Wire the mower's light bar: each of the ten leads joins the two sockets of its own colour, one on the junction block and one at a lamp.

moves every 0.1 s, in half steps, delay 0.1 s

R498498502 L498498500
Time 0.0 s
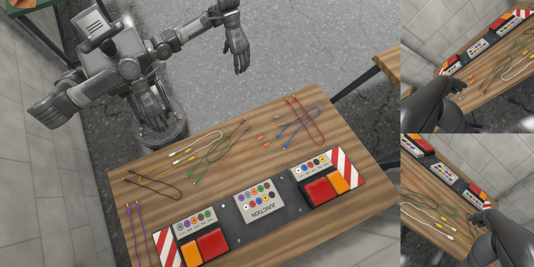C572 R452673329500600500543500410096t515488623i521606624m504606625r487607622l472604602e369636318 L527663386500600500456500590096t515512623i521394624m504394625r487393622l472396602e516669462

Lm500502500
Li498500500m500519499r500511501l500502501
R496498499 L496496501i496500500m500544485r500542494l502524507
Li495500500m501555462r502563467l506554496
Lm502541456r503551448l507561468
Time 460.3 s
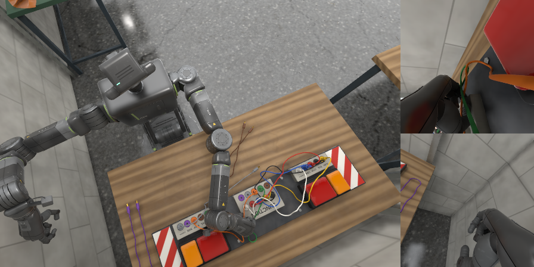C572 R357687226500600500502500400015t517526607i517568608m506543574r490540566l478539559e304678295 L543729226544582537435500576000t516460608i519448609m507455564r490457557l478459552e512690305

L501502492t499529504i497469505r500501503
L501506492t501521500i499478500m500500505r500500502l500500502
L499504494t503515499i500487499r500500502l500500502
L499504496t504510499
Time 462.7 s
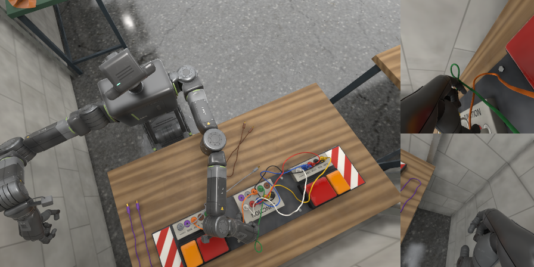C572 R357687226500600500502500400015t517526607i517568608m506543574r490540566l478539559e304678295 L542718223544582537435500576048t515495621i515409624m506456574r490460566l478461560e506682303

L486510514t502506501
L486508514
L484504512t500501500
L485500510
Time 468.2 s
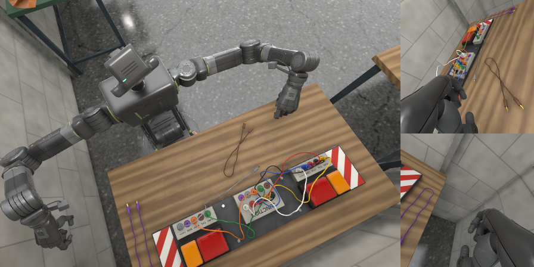C572 R376687220500600500515500401015t517526607i517568608m506543574r490540566l478539559e315678281 L576687343500600500525500597015t517475606i517432608m506456575r490460566l479461560e552682418

B496502572
B497502566
B497501558
B497501548
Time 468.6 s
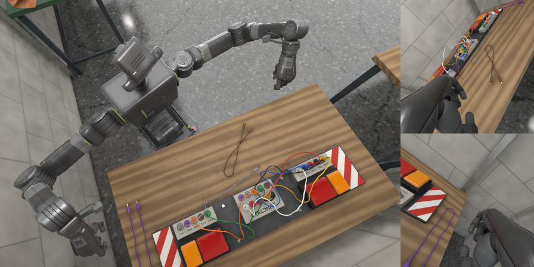C572 R411686216500600500537500407015t517526607i517568608m506543574r490540566l478539559e340678260 L578687381500600500502500600015t517475606i517432608m506456575r490460566l479461560e536682451

B498500533
B499500516
hold
hold
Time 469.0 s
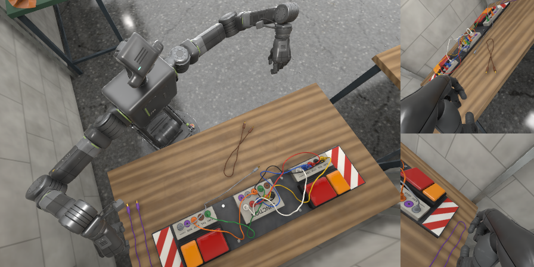C572 R424686216500600500545500411015t517526607i517568608m506543574r490540566l478539559e347678255 L577687395500600500494500600015t517475606i517432608m506457575r490460566l479461560e530682459

hold
hold
hold
R502498500
R508498503503500496500
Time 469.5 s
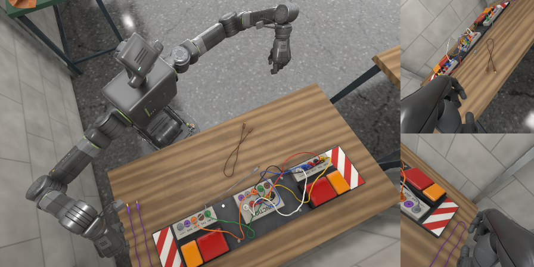C572 R424686216500600500545500411015t517526607i517568608m506543574r490540566l478539559e347678255 L577687394500600500494500600015t517475606i517432608m506457575r490460566l479461560e531682459

R519498509507500493500
R532498514510498489500
R548498520514498486500
R561496526518500482500
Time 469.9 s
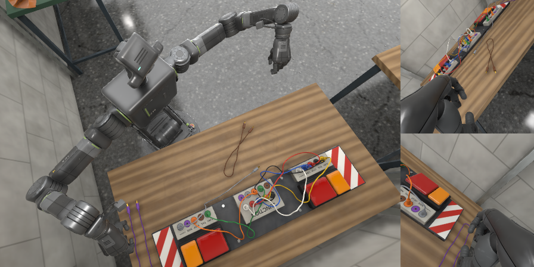C572 R430686219507600507546503411015t517526607i517568608m506543574r490540566l478539559e349676254 L577687394500600500494500600015t517475606i517432608m506457575r490460566l479461560e531682459

R574494534525500479500
R583492543531500476500
R592490555538502473500
R599484563546504472500e541474483
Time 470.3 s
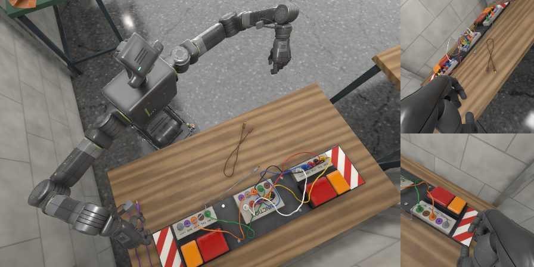C572 R445685227520595524546513412015t517526607i517568608m506543574r490540566l478539559e354674251 L577687394500600500494500600015t517475606i517432608m506457575r490460566l479461560e531682459

R605478572552506471500e547470482
R610472581560510472500e553474481
R611468587570512477500e561476480
R613460594579516480500e565474482
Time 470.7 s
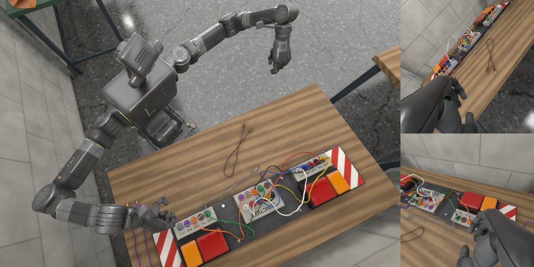C572 R471679246540568561546542422015t517526607i517568608m506543574r490540566l478539559e367667246 L577687394500600500494500600015t517475606i517432608m506457575r490460566l479461560e531682459

R614452596587518485500e573476483
R612448596592522492500e577478486
R615444594601524499500e582480489
R611442587606526508500e584484493
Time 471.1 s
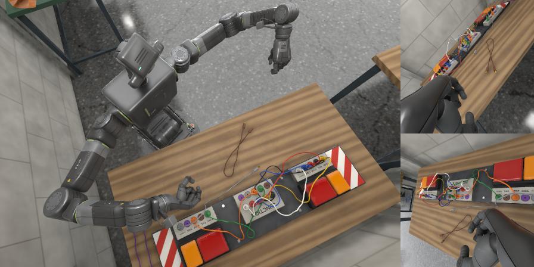C572 R492668265553525581541576450015t517526607i517568608m506543574r490540566l478539559e379663244 L577687394500600500494500600015t517475606i517432608m506457575r490460566l479461560e531682459

R614444582612528519500e595488496
R616448572617530528500e596486503
R615456562618530536500e594494506
R616464556621530544500e599498511
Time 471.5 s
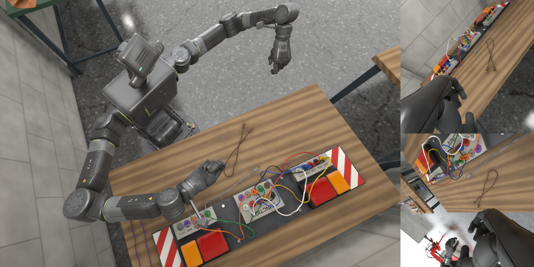C572 R517656280569473567522596515015t517526607i517568608m506543574r490540566l478539559e398660244 L577687394500600500494500600015t517475606i517432608m506457575r490460566l479461560e531682459

R617476546626530551500e601502517 Le499494504
R617482528628534553500e594502523
R613488501628540551500
R604484477625546547500
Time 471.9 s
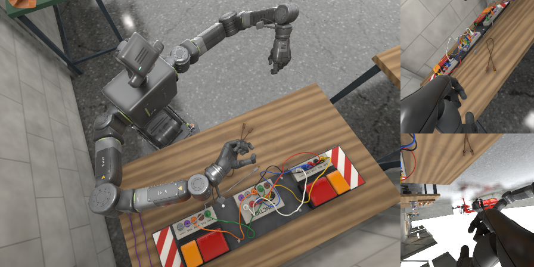C572 R543651287592465517505553584015t517526607i517568608m506543574r490540566l478539559e418659247 L577687394500600500494500600015t517475606i517432608m506457575r490460566l479461560e530681459

R586490457620548540500
R569500449614548535500
R556514445611548533500
R547526450609546531500e546518520
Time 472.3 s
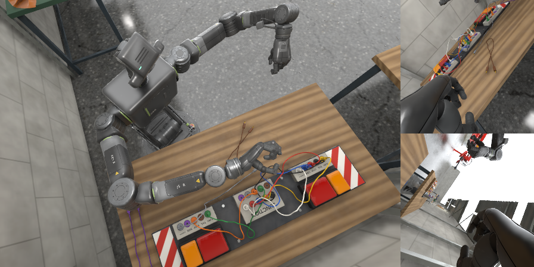C572 R561652277595503469531478592015t517526607i517568608m506543574r490540566l478539559e431661252 L577687394500600500494500600015t517475606i517432608m506457575r490460566l479461560e530681459

R538540459607546528500e543518522
R529550467605546526500e543520522 Le503506496
R517556476602546526500e542524522
R510564485596544525500e536522521
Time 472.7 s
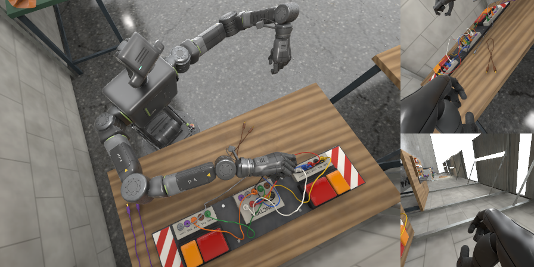C572 R569665268574557463567433532015t517526607i517568608m506543574r490540566l478539559e442666257 L577687394499600500494500600015t517475606i517432608m506457575r490460566l479461560e531682459

R503562496588544522500e533516523
R495566505580544523500e535512525
R490564511574542522500e533510525
R488560517566538521500e529512522
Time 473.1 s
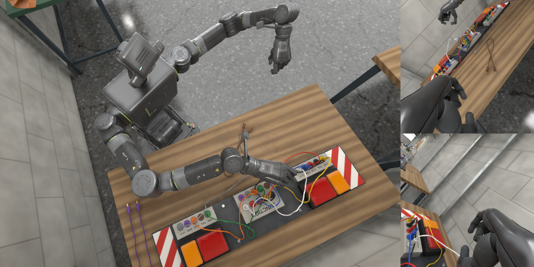C572 R569680270554583486578445471015t517526607i517568608m506543574r490540566l478539559e448669262 L577687394500600500494500600015t517475606i517432608m506457575r490460566l479461560e530682459

R483556520560538522500e527512522
R483552524554536521500e525510522
R481542524546532518500
R479538521538528517500
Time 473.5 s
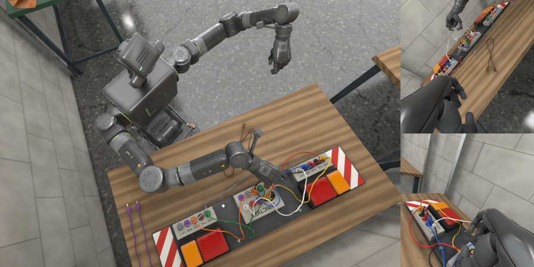C572 R566691275541591507573471438015t517526607i517568608m506543574r490540566l478539559e452670264 L577687394500600500494500600015t517475606i517432608m506457575r490460566l479461560e531682459

R481532520530524516500
R483526518524520515500
R486520516519516511500
R488512513513512508500
